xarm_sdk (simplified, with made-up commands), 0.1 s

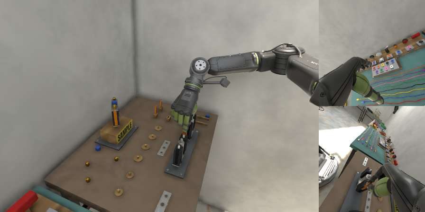R 369 -393 138, 1 9 -100, 37 92 8, 0, tips 15 39 124, 17 53 126, 6 45 63, -10 43 56, -22 42 51. L 512 319 382, 0 0 -100, -100 0 0, 96, tips 15 12 123, 21 -106 124, 4 -106 125, -13 -107 122, -28 -104 102. Base. Camera 401 137 547, 11 -85 -52, -99 -14 3
right.set_servo_cartesian([369.3, -393.2, 137.9, 175.1, -1.3, 158.2])
right.set_gripper_position(0)
right.move_thumb(15.4, 38.8, 123.9)
right.move_index(16.8, 52.9, 125.9)
right.move_middle(6.2, 45.5, 62.8)
right.move_ring(-9.9, 43.1, 56.0)
right.move_little(-21.9, 42.2, 50.7)
left.set_servo_cartesian([511.7, 319.5, 382.1, 179.9, 0.0, -90.0])
left.set_gripper_position(850)
left.move_thumb(15.0, 12.0, 123.1)
left.move_index(21.1, -105.6, 124.2)
left.move_middle(4.0, -106.2, 125.3)
left.move_ring(-12.5, -106.9, 121.5)
left.move_little(-28.1, -104.4, 102.2)
base.move(0.0, 0.0, 0.0)

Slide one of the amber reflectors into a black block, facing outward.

right.set_servo_cartesian([369.0, -393.6, 133.6, 174.8, -0.8, 157.8])
right.set_gripper_position(4)
right.move_thumb(17.3, 49.6, 120.1)
right.move_index(18.2, 40.7, 121.1)
right.move_middle(6.2, 45.1, 63.1)
right.move_ring(-10.0, 42.9, 55.9)
right.move_little(-21.4, 41.7, 51.0)
left.set_servo_cartesian([511.5, 319.7, 382.1, 179.9, 0.0, -90.0])
base.move(0.0, 0.1, 0.0)
